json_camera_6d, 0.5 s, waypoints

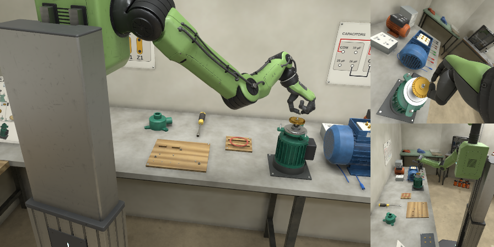R 436 -33 1231, -2 89 45, 96 14 -23, 0, tips 17 35 106, 19 55 107, 6 45 63, -10 43 56. Base. Camera 767, 2 -89 -46
{"arm": {"position": [0.436, -0.033, 1.231], "rotation": [0.263, -0.433, 0.862, 0.965, 0.138, -0.225], "gripper": 0.000, "thumb": [0.017, 0.035, 0.106], "index": [0.019, 0.055, 0.107], "middle": [0.006, 0.045, 0.063], "ring": [-0.010, 0.043, 0.056]}, "base": [0.000, 0.000, 0.000]}

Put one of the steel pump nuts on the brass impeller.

{"arm": {"position": [0.436, -0.031, 1.235], "rotation": [0.246, -0.441, 0.863, 0.969, 0.128, -0.211], "gripper": 0.000, "thumb": [0.018, 0.040, 0.104], "index": [0.020, 0.051, 0.106], "middle": [0.006, 0.045, 0.063], "ring": [-0.010, 0.042, 0.057]}, "base": [0.000, 0.000, -0.001]}
